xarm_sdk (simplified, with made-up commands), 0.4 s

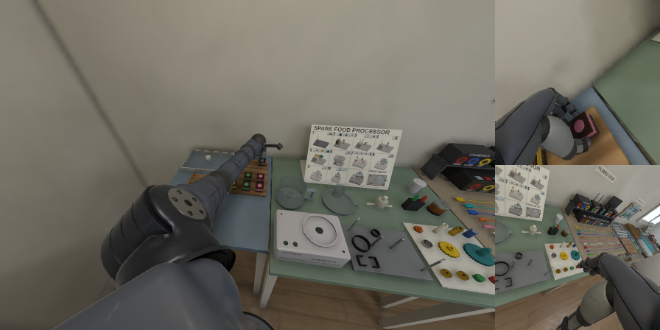R 542 -155 352, 0 0 -100, 100 0 0, 96, tips 15 -12 123, 21 106 124, 4 106 125, -13 107 122, -28 104 102. L 607 624 40, 0 0 -100, -74 -67 0, 22, tips 15 -21 125, 15 -71 126, 7 -43 68, -10 -41 61, -21 -40 55. Base. Head 54 41. Camera 99 68 659, 44 61 -66, 81 -59 0
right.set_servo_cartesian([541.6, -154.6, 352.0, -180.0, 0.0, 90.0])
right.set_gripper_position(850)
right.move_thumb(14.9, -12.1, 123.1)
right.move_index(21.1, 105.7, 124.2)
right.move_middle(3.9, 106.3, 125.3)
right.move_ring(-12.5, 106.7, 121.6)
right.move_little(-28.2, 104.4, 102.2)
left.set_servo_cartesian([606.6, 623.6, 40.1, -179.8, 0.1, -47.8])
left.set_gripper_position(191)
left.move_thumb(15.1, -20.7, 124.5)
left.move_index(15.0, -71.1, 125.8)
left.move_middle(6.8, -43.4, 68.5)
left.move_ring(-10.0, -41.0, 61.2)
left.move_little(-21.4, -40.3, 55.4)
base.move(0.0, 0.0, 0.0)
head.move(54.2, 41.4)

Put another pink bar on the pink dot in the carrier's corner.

right.move_thumb(14.9, -12.0, 123.1)
left.set_servo_cartesian([596.2, 622.0, 63.1, -179.8, 0.1, -53.2])
left.set_gripper_position(61)
left.move_thumb(15.4, -24.4, 123.8)
left.move_index(15.8, -66.2, 124.6)
left.move_middle(6.7, -43.4, 69.2)
left.move_ring(-10.1, -40.7, 61.7)
left.move_little(-20.9, -39.6, 55.7)
head.move(54.1, 41.4)
